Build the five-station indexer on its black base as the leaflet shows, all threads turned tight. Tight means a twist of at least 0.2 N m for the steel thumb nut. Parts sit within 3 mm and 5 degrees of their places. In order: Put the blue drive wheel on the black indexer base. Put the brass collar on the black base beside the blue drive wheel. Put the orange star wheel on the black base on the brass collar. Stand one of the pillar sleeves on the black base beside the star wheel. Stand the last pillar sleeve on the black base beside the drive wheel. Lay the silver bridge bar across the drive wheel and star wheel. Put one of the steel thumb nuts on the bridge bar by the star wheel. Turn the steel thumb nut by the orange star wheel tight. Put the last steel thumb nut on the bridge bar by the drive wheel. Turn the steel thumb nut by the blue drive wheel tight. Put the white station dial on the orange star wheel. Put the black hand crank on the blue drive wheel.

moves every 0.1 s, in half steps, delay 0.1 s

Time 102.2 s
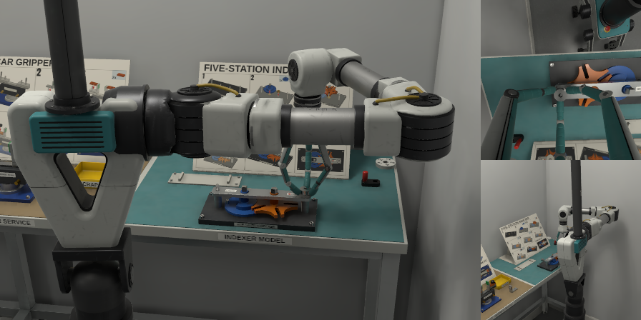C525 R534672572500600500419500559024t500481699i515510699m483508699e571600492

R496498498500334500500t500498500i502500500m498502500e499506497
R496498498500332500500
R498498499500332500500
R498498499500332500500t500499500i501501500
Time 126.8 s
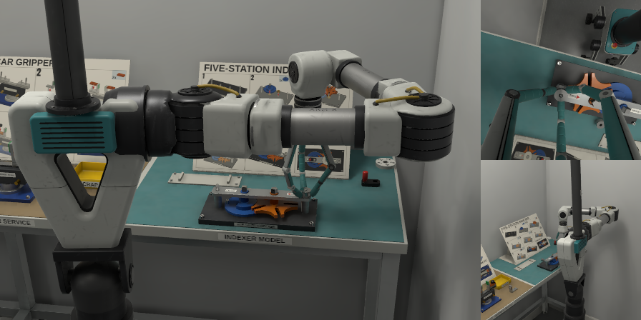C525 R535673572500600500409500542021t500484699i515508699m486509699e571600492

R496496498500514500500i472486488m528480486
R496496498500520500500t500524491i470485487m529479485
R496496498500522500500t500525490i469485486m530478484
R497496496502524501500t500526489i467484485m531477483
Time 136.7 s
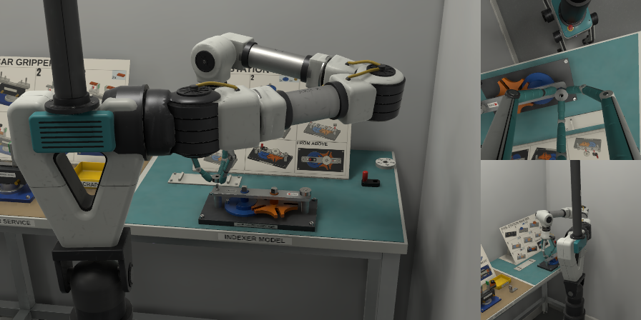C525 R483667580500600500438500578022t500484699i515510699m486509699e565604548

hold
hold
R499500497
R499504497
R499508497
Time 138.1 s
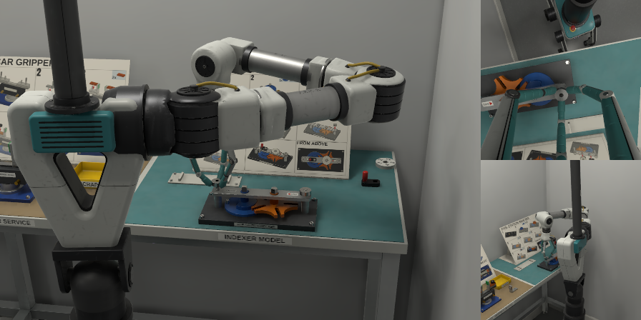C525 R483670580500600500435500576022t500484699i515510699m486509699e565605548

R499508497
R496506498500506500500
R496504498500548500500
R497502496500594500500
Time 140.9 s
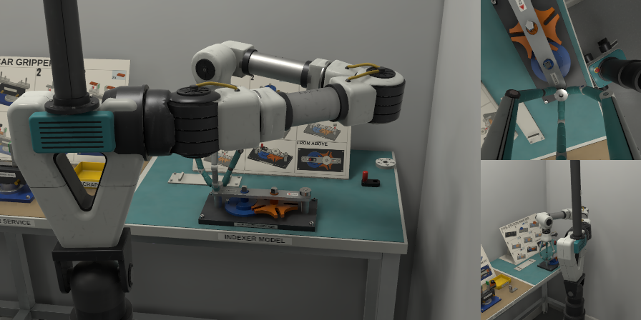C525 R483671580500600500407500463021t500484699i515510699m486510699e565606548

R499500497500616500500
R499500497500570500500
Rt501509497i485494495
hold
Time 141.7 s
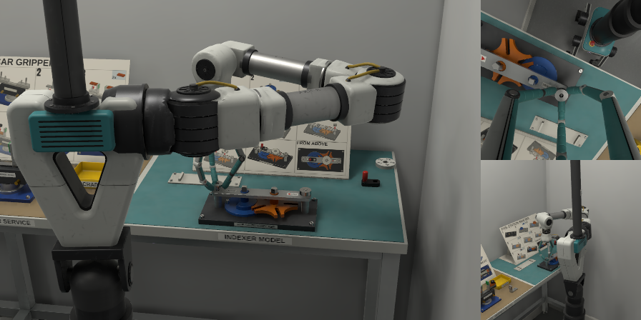C525 R483672580500600500403500525021t500484698i515510699m486510699e565605547

R495496497500400500500t500502500i496498499m503498499
R495496497500358500500t500499500i501500500m500501500e500498496
R496496498501342498500t500499500i502500500m500502500
R496498498501336498500t500499500i502501500m500502500
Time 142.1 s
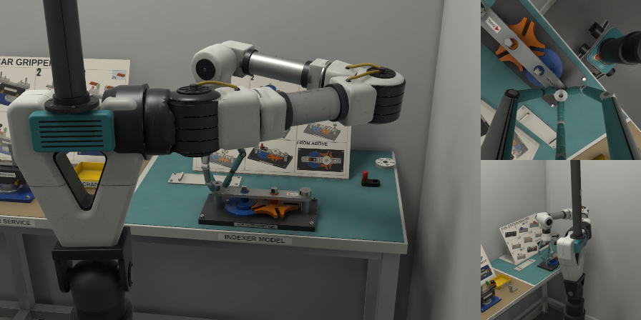C525 R483671580500600500403500476024t500482699i515511699m483509699e565606548

R496498498501334498500t500499500i503501500m499502500
R496498498500332500500t500498500i502501500
R496498498500332500500e505496489
R499498497500332500500m499501500
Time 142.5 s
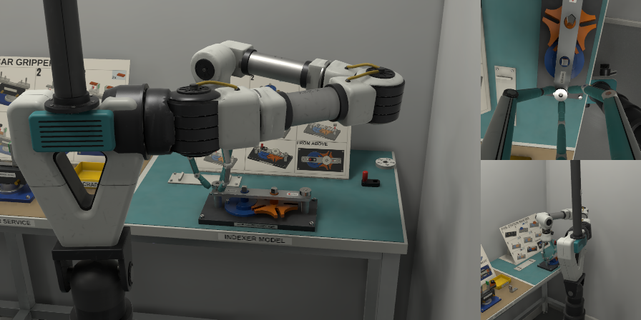C525 R483671580500600500457500410029t500480699i518512699m483512700e565606548

R499496497500332500500t500499500i501499500m498500500
R499496497500332500500t500498500
R496498498500332500500i502499501
R496498498501332498500e504498493
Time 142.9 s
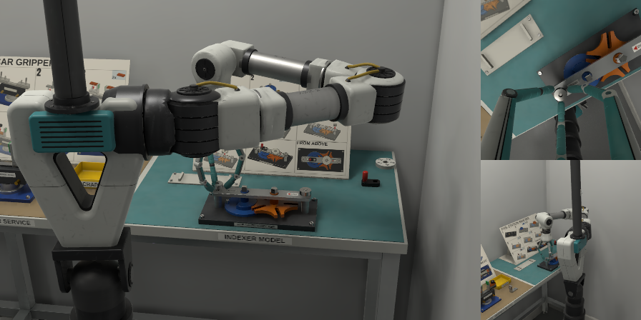C525 R483671580500600500543500410031t500478699i519511699m481512700e565606548

R496498498501332498500
R496498498500332500500
R499498497500332500500
R499498497500332500500
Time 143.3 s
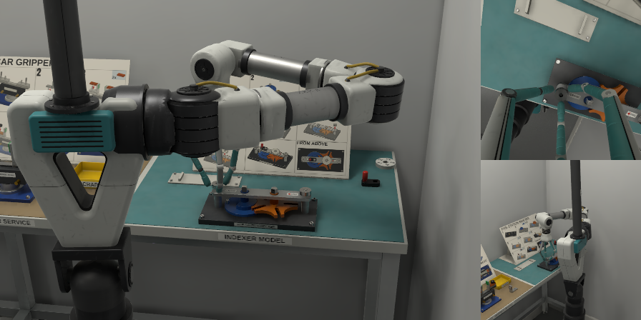C525 R483671580500600500597500477033t500478699i520511700m481512700e565606548

R499498497500334500500e507498486
R496498498500334500500
R496498498500332500500
R496498498500332500500
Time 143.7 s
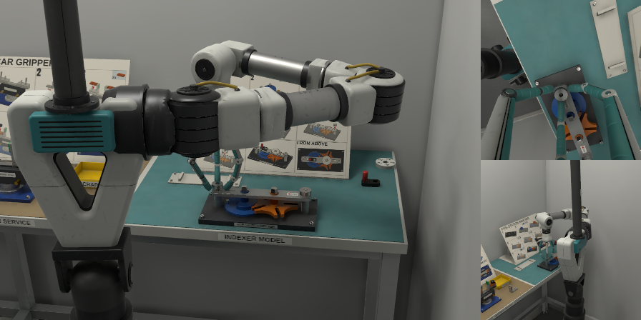C525 R483671580500600500580500561033t500478699i520511700m481512700e565606548

R498498499500332500500t500502501i497499500m502498500
R498498499500332500500t500504501i495497500m504497500e503498490
R498498499501348498500t500504500i495497500m504497500
R496498498501430498500t500506500i495497500m504497500
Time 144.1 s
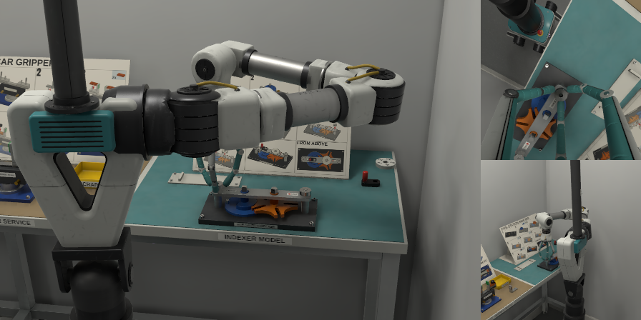C525 R483671580500600500493500600025t500481700i516509700m484509700e565606548

R497498496500528500500t500506500i499499500m505497500
R497498496500606500500t500502499i497497499m504499499
R498498499500644500500t500506497i491494496m509495496e504496491
R496498498500660500500t500507496i487494495m510492495
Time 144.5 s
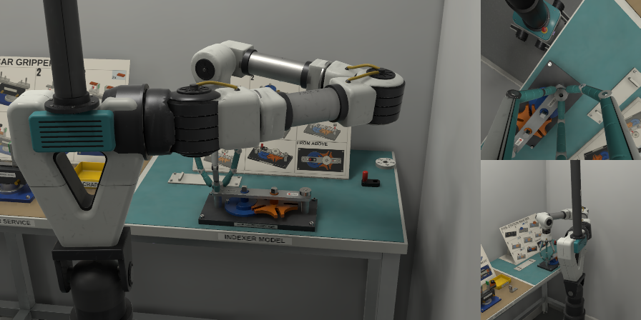C525 R483671580500600500511500599023t500482700i516508700m485510700e565606548

R496498498500664500500
R497496496500668500500t500509498i487495496m510492496
R497496496500668500500t500510497i486494495m512491495
R497496496500668500500i484493495m513490495e506496487
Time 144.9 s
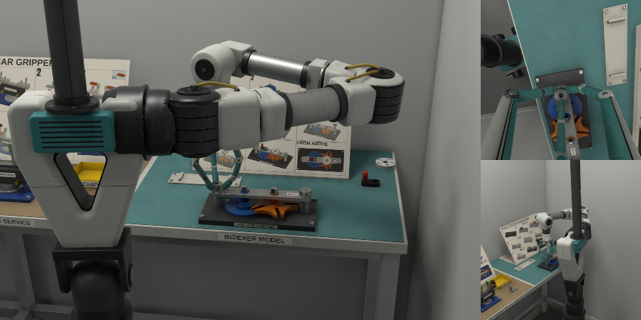C525 R483671580500600500589500546022t500483699i515508700m486509699e565606548

R499498497500668500500t500510497
R499496497500668500500
R497496496500668500500
R496496498500668500500
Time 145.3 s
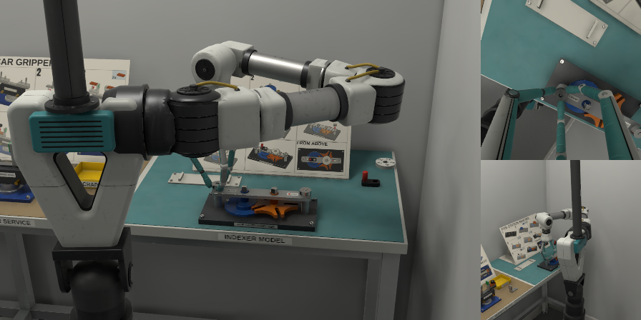C525 R483671580500600500592500460021t500483699i515508700m486509699e565606548

R496498498501668498500e506496492
R496498498501668498500
R496496498501668498500
R496496498500668500500
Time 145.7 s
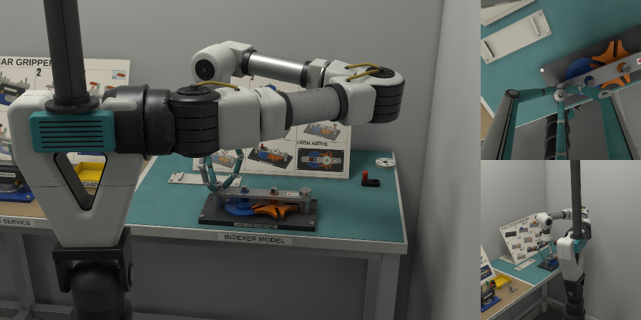C525 R483672580500600500527500404021t500483699i515508700m486509699e565606548

R499496497500668500500i484494494
R499498497500668500500e507496486
R497498496500668500500
R496496498500668500500
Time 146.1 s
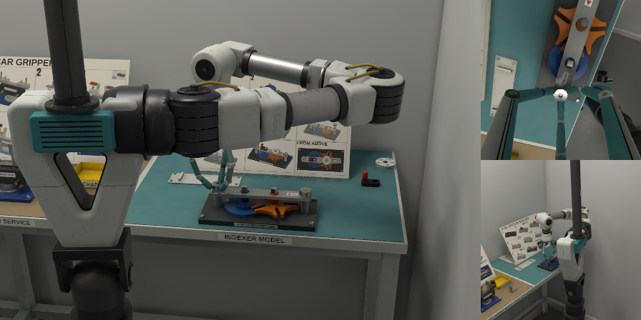C525 R483672580500600500451500413021t500483699i514509699m485508699e565606548

R496496498500668500500
R496496498500668500500
R496498498501660498500e506496492
R498498499501618498500
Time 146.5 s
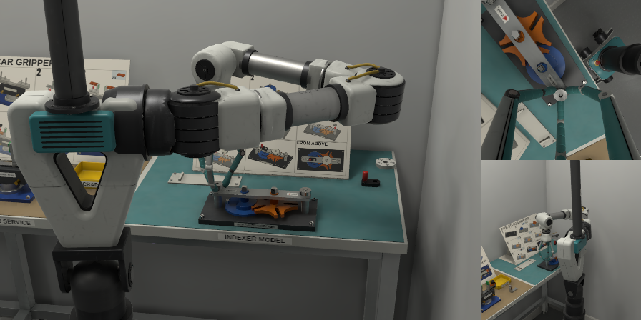C525 R483672580500600500401500483021t500483699i514509699m485508699e565606548

R498496499500570500500
R498496499500532500500t500508498i488494496m511492496
Rt500507498i490496496m509493496
hold
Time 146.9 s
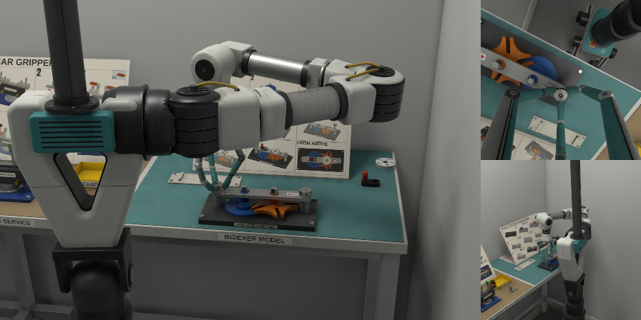C525 R483672580500600500403500523021t500483699i514509699m485508699e565605548

hold
hold
R497496496500450500500t500505499i492496498m507495498
R497496496500400500500t500502499i497499499m502498499
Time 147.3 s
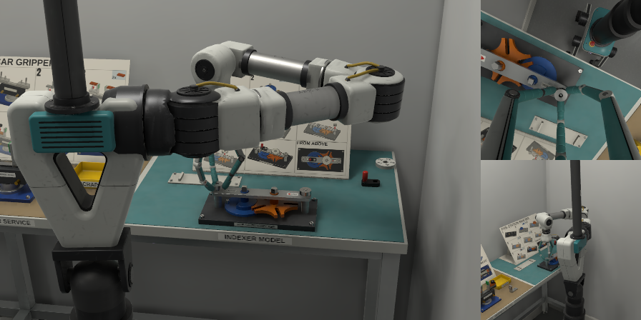C525 R483672580500600500402500520022t500483699i515509699m485508699e565605548

R497496496500360500500t500499500i501500500m500501500
R498498499500342500500t500499500i502500500m500501500
R498498499500336500500t500498500i502500500m499502500e503498490
R496498498500334500500t500498500i502501500m499502500
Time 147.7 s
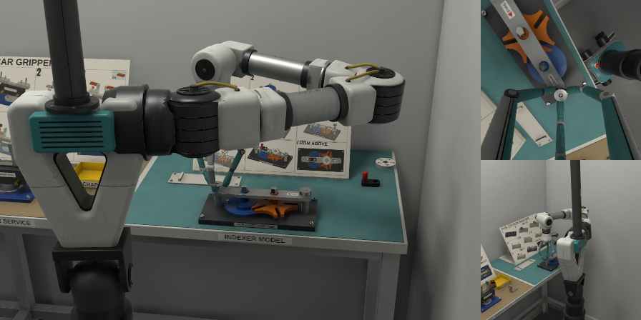C525 R483672580500600500410500456026t500481699i516510700m483509700e565606548

R496498498500334500500t500497500i503501500m498502500
R496498498500332500500
R498498499501332498500
R499498497501332498500t500499500e504498491
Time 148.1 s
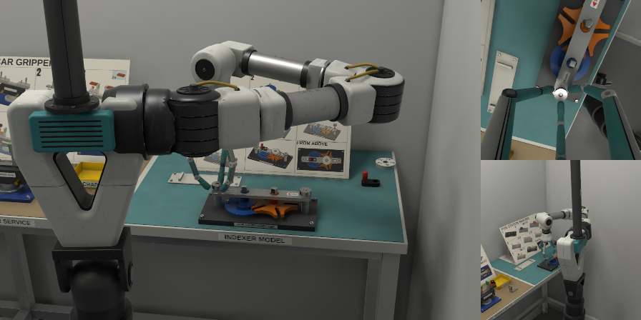C525 R483672580500600500489500401031t500478699i519511700m481511700e565606548

R499498497500332500500m499500500
R497498496500332500500i501500500
R496498498500332500500
R496496498500332500500e505498489
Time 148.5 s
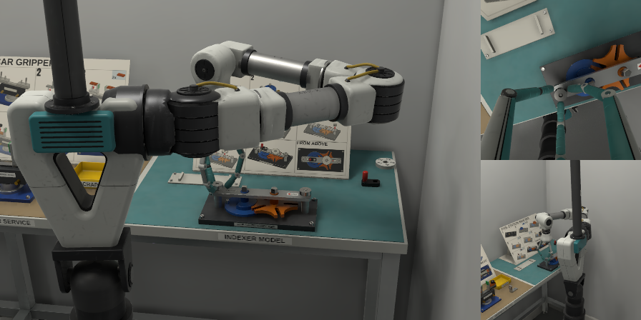C525 R483672580500600500570500429033t500477699i520511700m480511700e565606548

R496496498500332500500
R498498499500332500500
R499498497500332500500
R499498497500332500500
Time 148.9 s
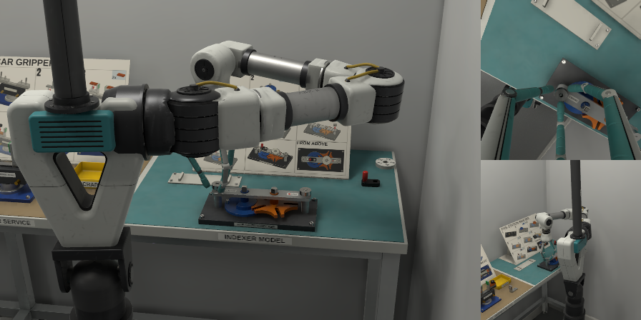C525 R483672580500600500600500510033t500477699i520511700m480511700e565606548

R499498497500332500500e504496488
R496498498500332500500
R496498498500332500500
R496498498500332500500t500502500i497499500m503499500
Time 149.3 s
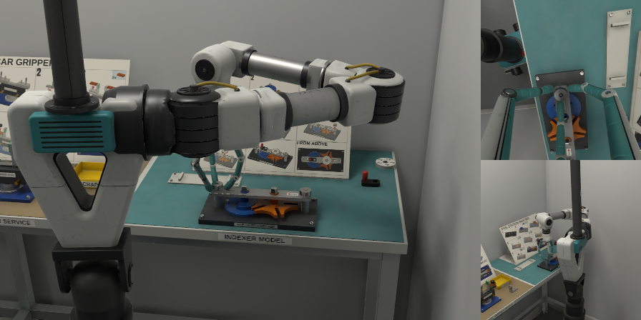C525 R483672580500600500555500584033t500477699i520511700m480511700e565606548

R497498496500334500500t500505500i495498500m505498500
R499498497500350500500m505497500e504498488
R498498499500432500500t500505500i496497500m505497500
R498498499500526500500t500505500i500499500m501500500
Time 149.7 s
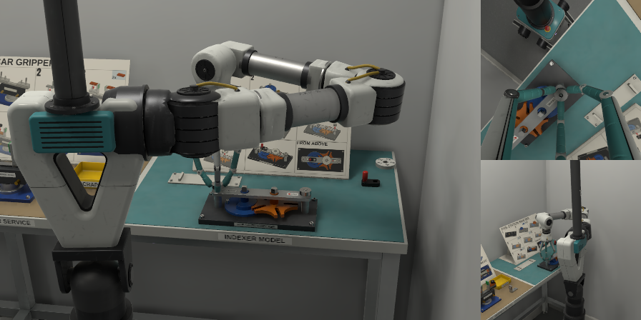C525 R483672580500600500485500599025t500482699i516510700m484509700e565606548

R496498498500604500500t500502500i497497499m504499499
R496498498500644500500t500506498i491495497m509495497
R496498498500660500500t500509496i485493494m514491494e502496492
R496498498500666500500t500511496i484494494m514490494
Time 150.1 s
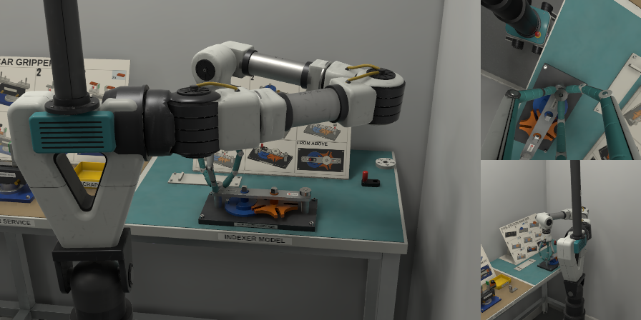C525 R483672580500600500531500595022t500483700i516508700m485509700e565606548

R496496498500668500500m514490494
R496496498500668500500
R498496499500668500500t500510497i485494495
R499496497500668500500e504496488
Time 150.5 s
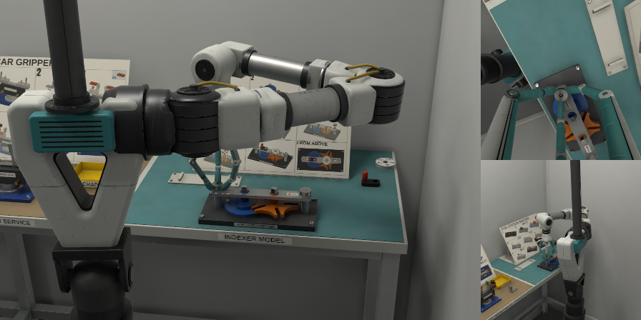C525 R483672580500600500597500525021t500483699i515508699m485509700e565606548

R499496497500668500500
R499496497500668500500
R497498496500668500500
R497498496501668498500e503496495
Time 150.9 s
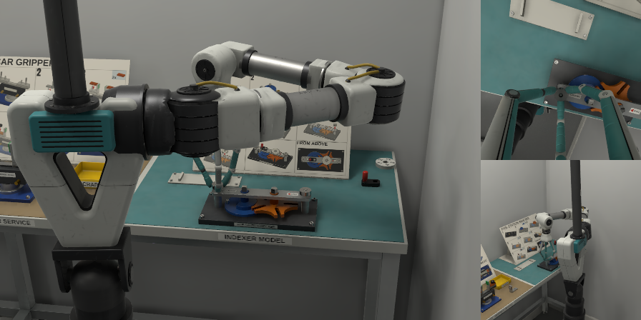C525 R483672580500600500587500450021t500483699i515508699m485508700e565606548

R497496496501668498500
R496496498500668500500i485495495m513490495
R499496497500668500500
R499496497500668500500
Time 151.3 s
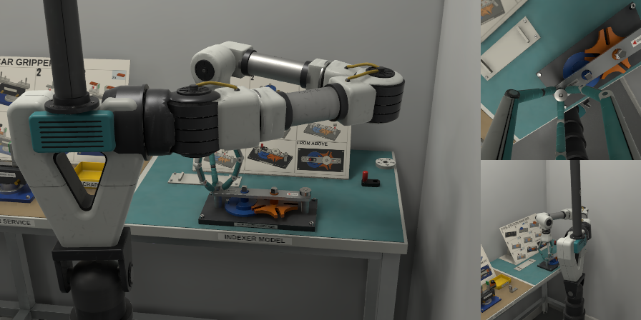C525 R483672580500600500504500400021t500483699i515509699m485508700e565606548

R497496496500668500500e505496489
R496498498500668500500
R496496498500668500500
R496496498500668500500
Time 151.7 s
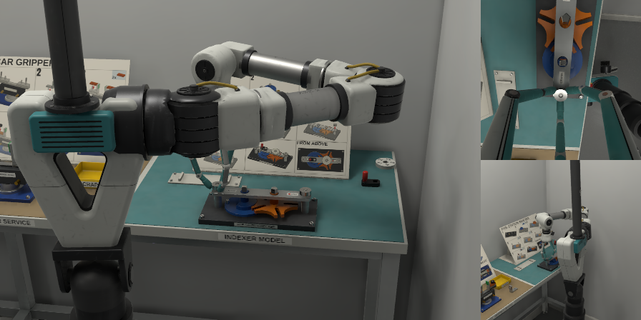C525 R483672580500600500433500426021t500483699i514509699m484508700e565606548

R496496498500668500500
R496496498500660500500e505496489
R496496498500618500500
R496496498500570500500
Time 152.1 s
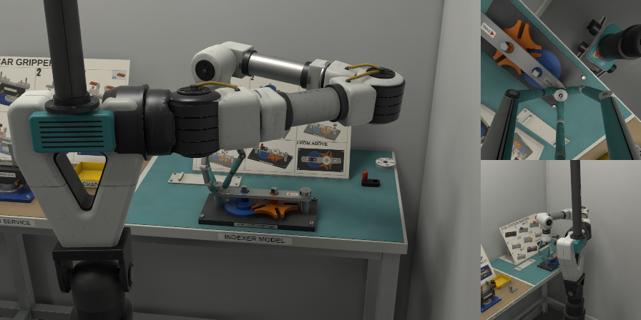C525 R483672580500600500401500511021t500483699i514509699m484508700e565606548

hold
hold
Rm515492494
hold
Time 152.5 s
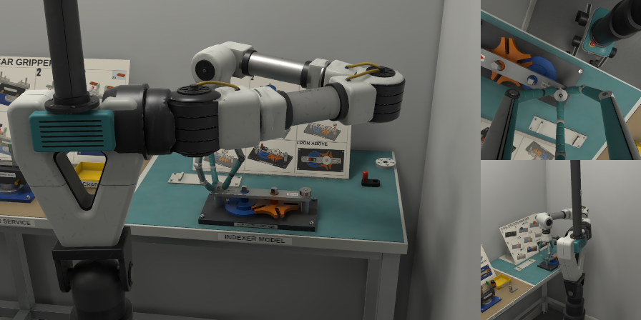C525 R483672580500600500403500524021t500483699i514509699m484507700e565605548

R498496499500492500500t500508498i490495497m511494496
R498496499500452500500t500503499i497498499m504498499
R496496498500404500500t500499500i501500500m499500500
R496496498501364498500t500499500i501500500m499501500
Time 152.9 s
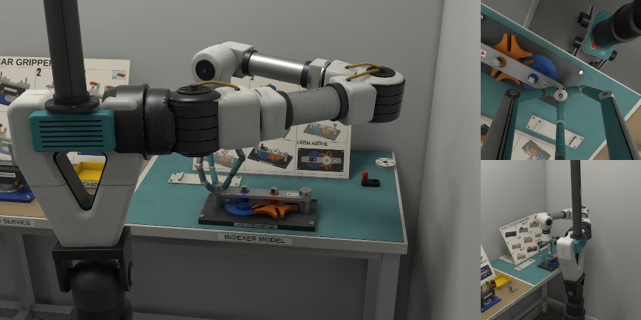C525 R483672580500600500400500505023t500482699i515510700m483508700e565606548

R496498498501344498500t500498500i501501500m499501500
R497498496501336498500t500498500i502501500m498502500e504498491
R499498497500334500500t500497500i503501500m497502500
R499498497500332500500
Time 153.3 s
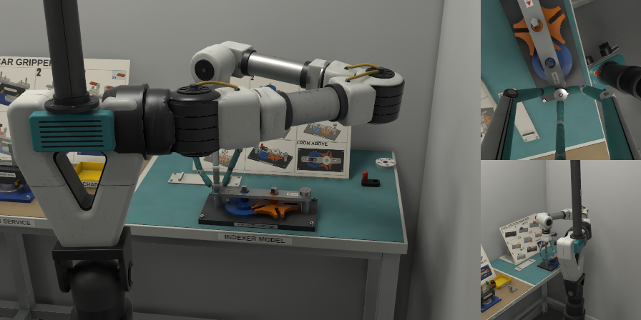C525 R483672580500600500430500429029t500479699i517511700m481510700e565606548

R499498497500332500500m498501500
R496498498500332500500i501500500m500501500e505498489
R496498498500332500500
R496498498500332500500
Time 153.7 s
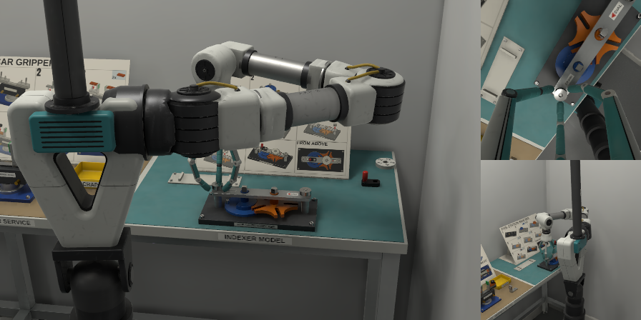C525 R483672580500600500511500401032t500478699i519511700m480511700e565606548

R498498499500332500500
R499498497501332498500t500499500
R499498497501332498500e505498489
R497498496500332500500
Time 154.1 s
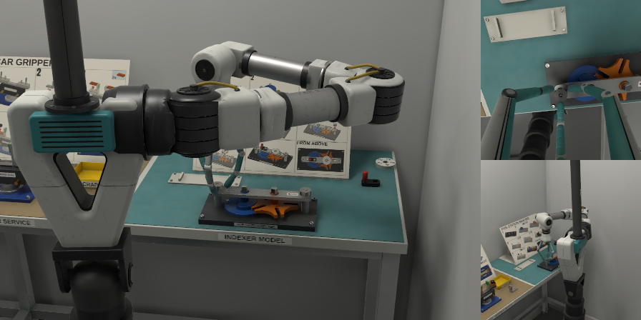C525 R483672580500600500578500437033t500477699i519511700m480511700e565606548

R496498498500332500500
R496498498500332500500
R498498499500332500500e506498487
R498496499500332500500
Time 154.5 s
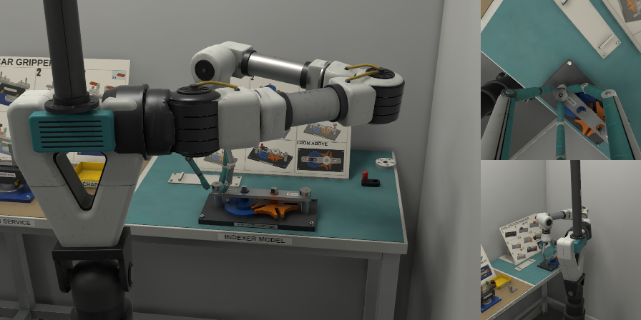C525 R483672580500600500595500532033t500477699i519511700m480511700e565606548

R498496499500334500500
R497498496500334500500
R497498496500332500500t500503500i497498500m504498500
R497498496500332500500t500505500i495497500m506497500e503498490
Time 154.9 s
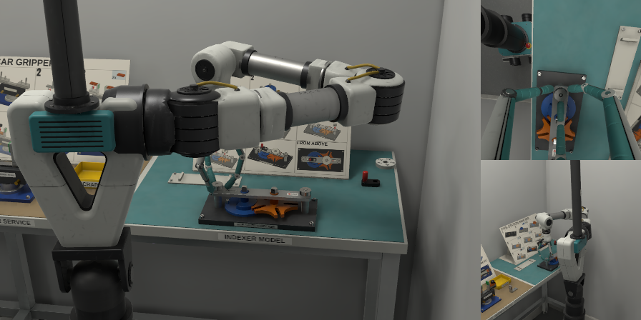C525 R483672580500600500546500589033t500477699i519511700m480511700e565606548

R498498499500348500500t500505500
R498498499500430500500t500505500i495497500m506497500
R496498498500526500500t500501500i499499499m501500499
R496498498500606500500t500504498i494495497m508497497
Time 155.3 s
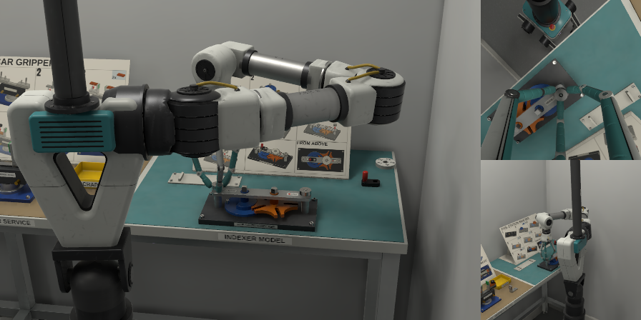C525 R483672580500600500486500599024t500482700i516510700m484508701e565606548

R496498498500646500500t500508497i489492495m513494495e502496492
R498498499500660500500t500511496i484492494m516490493
R499496497500664500500i484494495m514489494
R497498496500666500500i484495495m513488494
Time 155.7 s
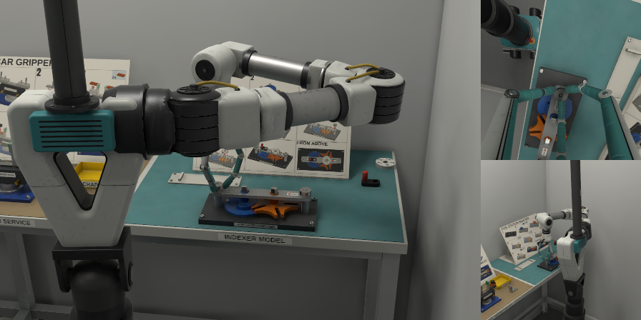C525 R483672580500600500560500580021t500483699i516507699m486510699e565606548

R496496498500668500500
R496496498500668500500e504496491
R497496496500668500500
R497496496500668500500
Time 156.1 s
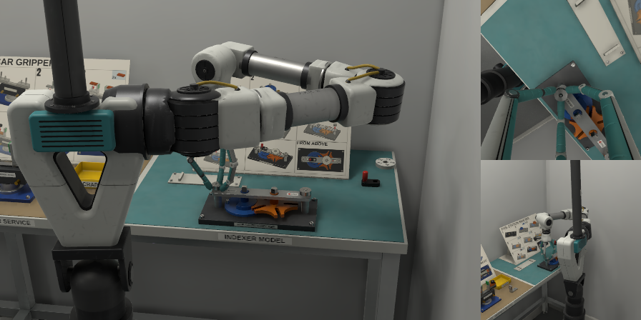C525 R483672580500600500599500515021t500483699i515508699m485509699e565606548

R497498496500668500500
R497498496500668500500
R497498496500668500500e503496490
R496496498500668500500i484495495
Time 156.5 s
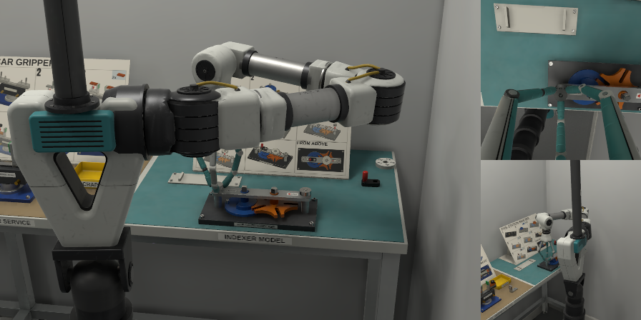C525 R483672580500600500566500425021t500483699i515508699m486508699e565606548

R496496498500668500500
R496498498500668500500
R496498498500668500500
R496496498500668500500i484496495m513488495e504496491
